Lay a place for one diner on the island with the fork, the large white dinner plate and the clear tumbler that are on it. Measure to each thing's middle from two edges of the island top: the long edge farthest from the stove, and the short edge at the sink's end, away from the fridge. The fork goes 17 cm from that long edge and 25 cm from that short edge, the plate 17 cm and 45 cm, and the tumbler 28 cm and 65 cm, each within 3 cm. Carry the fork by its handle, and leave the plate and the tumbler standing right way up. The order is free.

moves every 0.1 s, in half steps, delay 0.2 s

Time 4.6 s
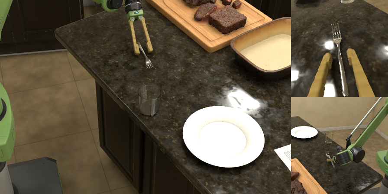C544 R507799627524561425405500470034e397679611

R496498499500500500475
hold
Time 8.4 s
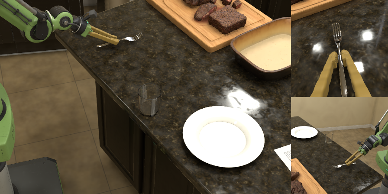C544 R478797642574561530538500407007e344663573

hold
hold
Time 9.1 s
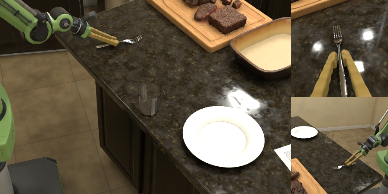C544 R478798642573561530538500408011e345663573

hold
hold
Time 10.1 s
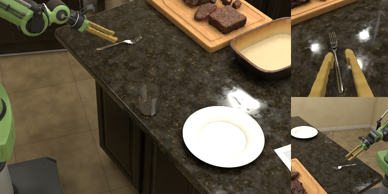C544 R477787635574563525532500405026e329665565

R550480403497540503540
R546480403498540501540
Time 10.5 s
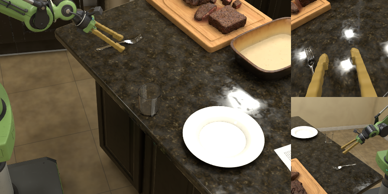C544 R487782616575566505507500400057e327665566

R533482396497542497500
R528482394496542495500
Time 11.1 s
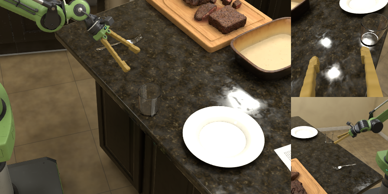C544 R498777584572564473465499406096e332664571

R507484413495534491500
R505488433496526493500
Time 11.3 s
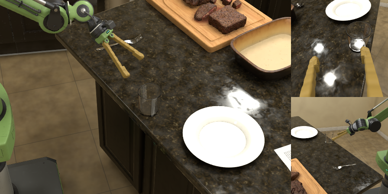C544 R499775574568563462453499412096e334664572

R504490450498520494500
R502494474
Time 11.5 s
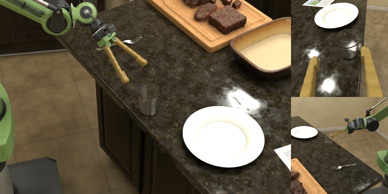C544 R500773564565560454442500418096e337663573

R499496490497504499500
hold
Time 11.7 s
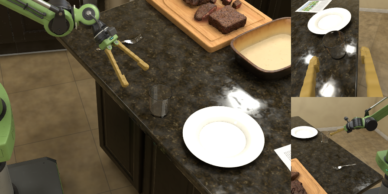C544 R501773559563559449437500423096e339663573

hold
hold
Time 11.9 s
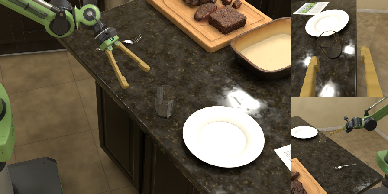C544 R501772558562558447435500424096e339663573

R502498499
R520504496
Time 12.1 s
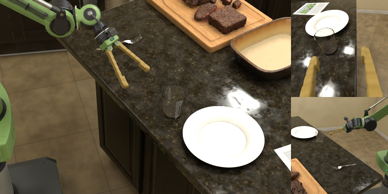C544 R501773558562558447435500424096e340663574

R543508490
R565514487
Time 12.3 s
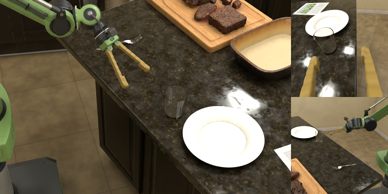C544 R501773558562558447435500424096e340663574

R575516486
R577520485
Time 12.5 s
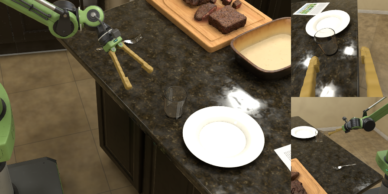C544 R505774557562558447435500424096e345663574

R575520484
R565524480
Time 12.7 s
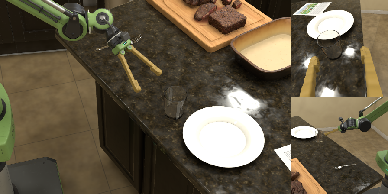C544 R514776556562558447435500424096e354663576

R555528475
R543532471
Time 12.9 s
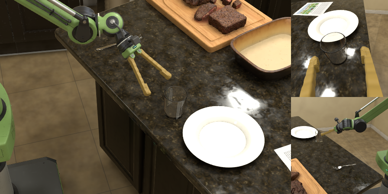C544 R522778554562558447435500424096e363664576

R535532472
R525526475
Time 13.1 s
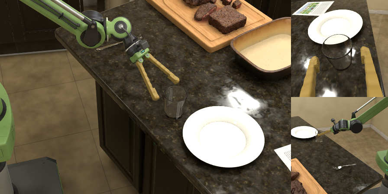C544 R528781552562558447435500424096e371665577

R517516482
R508508491
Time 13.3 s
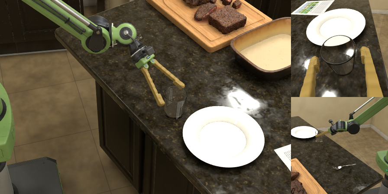C544 R532785549562558447435500424096e377667576

hold
hold
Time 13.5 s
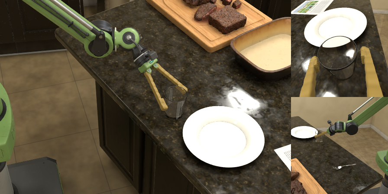C544 R534787547562558447435500424096e381668576

R497496499500500500464
hold
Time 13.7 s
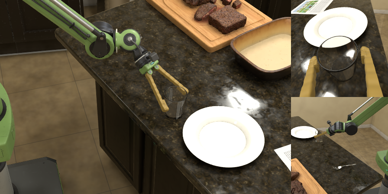C544 R535788546562558447435500424096e381668576

hold
hold
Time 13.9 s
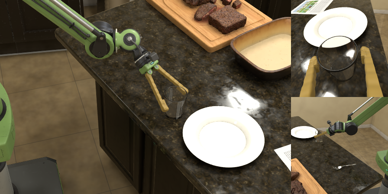C544 R535788546562558447435500424096e381668576

hold
hold
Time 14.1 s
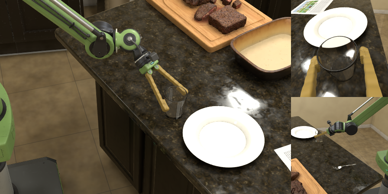C544 R535788546562558447435500424088e381668576

hold
hold
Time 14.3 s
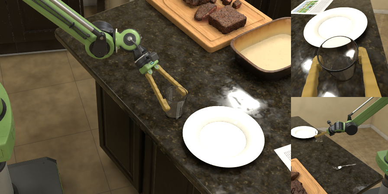C544 R535788546562558447435500424083e381668576

hold
hold
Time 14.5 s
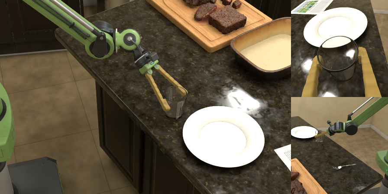C544 R535788546562558447435500424082e381668576

R504474505
R511450515500498500500
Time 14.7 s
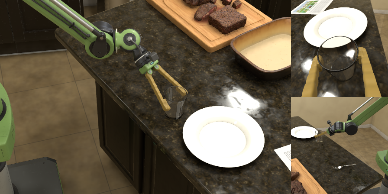C544 R535788546562558447435500424082e381668576

R528434533500496500500
R545434548499492498500
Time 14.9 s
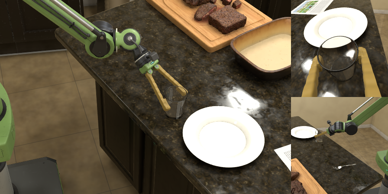C544 R535786547562558447435500424082e380668576

R561452564499490498500
R568474572501488497500
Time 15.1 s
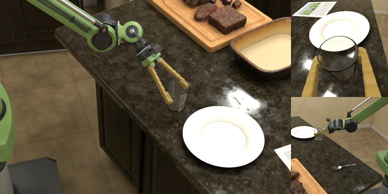C544 R538780550562558448436500423082e378667577

R572498577501486497500
R569512574499488498500
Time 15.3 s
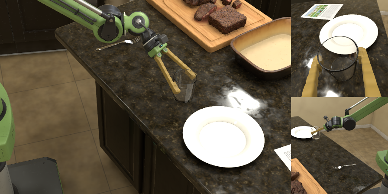C544 R544774556564558450439499421082e379667578

R556530561499490498500
R543546547500492500500
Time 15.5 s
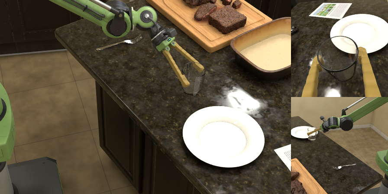C544 R552774564566558453442500418082e384669579

R527548529502494499500
R516542518
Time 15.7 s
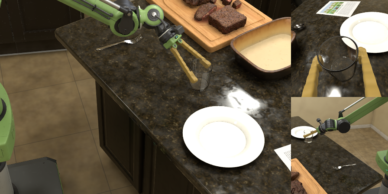C544 R559777571568558455445500417082e391671582

R505530509500498500500
R502518506
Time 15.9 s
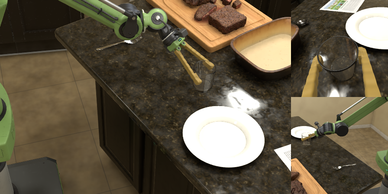C544 R562783575569557456447500415082e396673583

R498506501
hold
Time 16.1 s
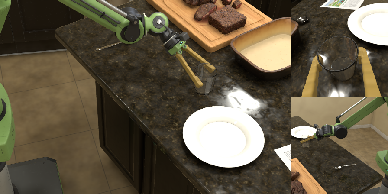C544 R564787576570557457447500415082e399675584

hold
R498498501
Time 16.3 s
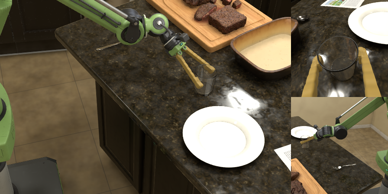C544 R564788576570557457448500415082e400675584

hold
hold
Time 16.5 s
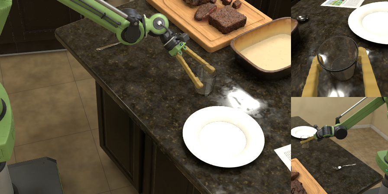C544 R564788576570558457448500415082e400675584

hold
hold
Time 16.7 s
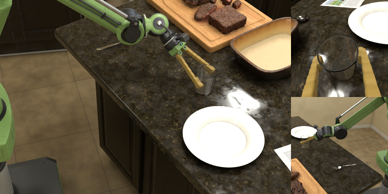C544 R564788576570558457448500415082e400675584

hold
hold
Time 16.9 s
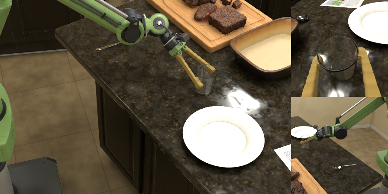C544 R564788576570558457448500415082e400675584

hold
R497498499500500500513
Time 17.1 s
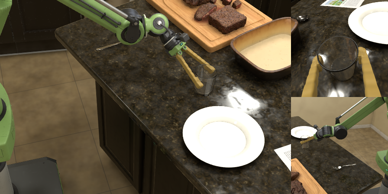C544 R564788576570558457448500415082e400675584

hold
hold
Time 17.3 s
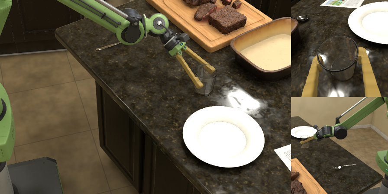C544 R564788576570558457448500415082e400675584

hold
hold
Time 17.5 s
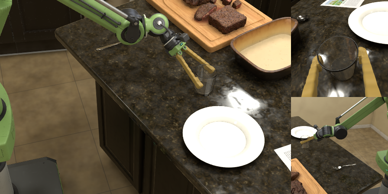C544 R564788576570558457448500415086e400675584

hold
hold
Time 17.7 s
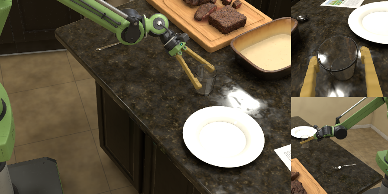C544 R564788576570558457448500415095e400675584

hold
R485480507
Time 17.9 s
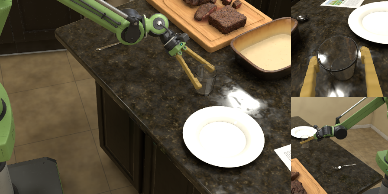C544 R564788576570558457448500415095e400675584

R470460516502500499500
R453438522503502497500
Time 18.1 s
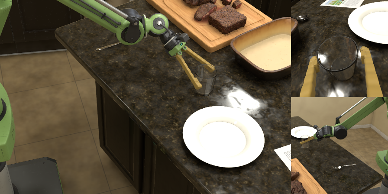C544 R564788576570558457448500415095e400675584

R445430518506506494460
R442438492518520484460
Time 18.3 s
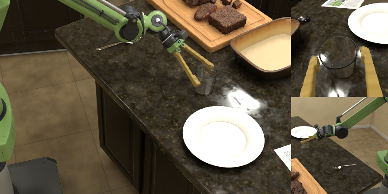C544 R561784578570558457448500415095e396673584

R445454461533532472460
R453474442542540463500
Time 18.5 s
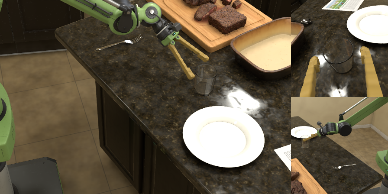C544 R555777580570557457446503416095e388670583

R458486432544542460460
R465498427544542460460
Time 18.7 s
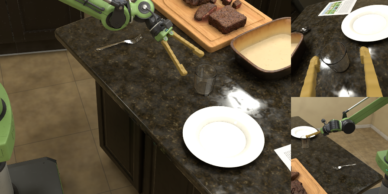C544 R550773577570556456438518424090e381668582

R465504425544540460460
R463510428544540460461
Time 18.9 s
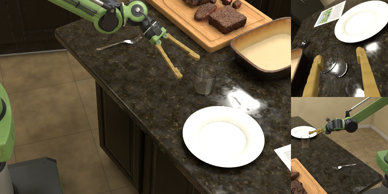C544 R545771570571553454432539438073e376667580

R463518428546540460500
R463526428545540458500
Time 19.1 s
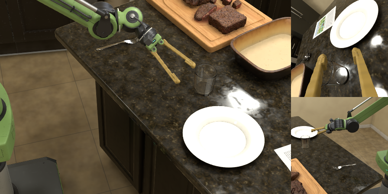C544 R542772562572550452431558456055e374666578

R463532428543538458500
R468532435540534461500
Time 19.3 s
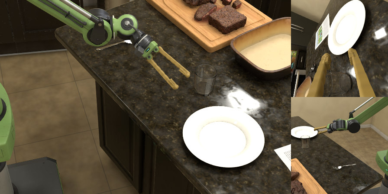C544 R538774555573547450436573476037e373666577

R470528442535530467500
R475522456527524474500
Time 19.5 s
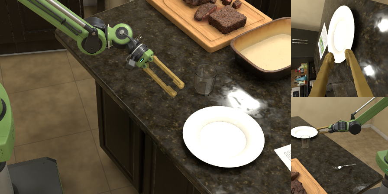C544 R534777547573544447447585497025e374666576

R483514468519518481500
R490506482511510490500
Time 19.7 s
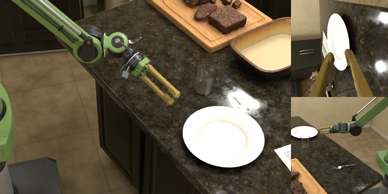C544 R531781541572542445459590514025e376666575

hold
R497498499
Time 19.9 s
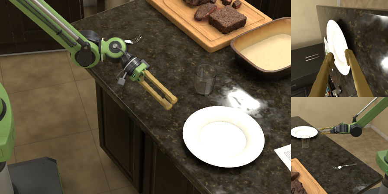C544 R530783537572540444467591523025e377667575

hold
R499500498500498500500
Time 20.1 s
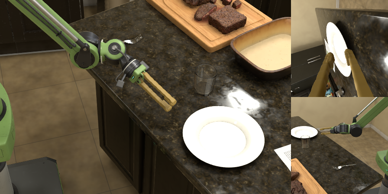C544 R529783537572540443469591525025e377667574

R505508496497492497500
R512520492495488491500
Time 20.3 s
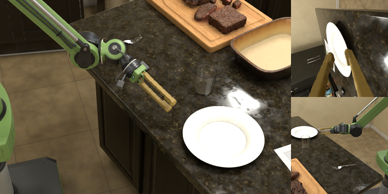C544 R529783537572541443468591525025e378667574

R519528487492482490500
R523532486492480488500
